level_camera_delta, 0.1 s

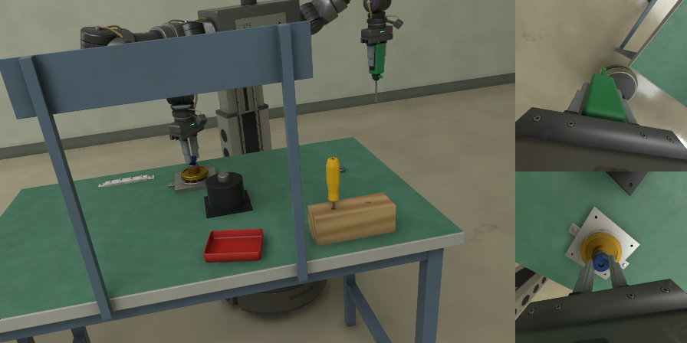R -258 487 1261, 1 100 -1, -51 0 -86, 26. L 405 321 1611, 0 100 0, -87 0 -50, 42. Base. Camera 575, -4 41 91, 99 10 0

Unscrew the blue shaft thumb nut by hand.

R499500501500445501491 L500499501500500500488 B500500500
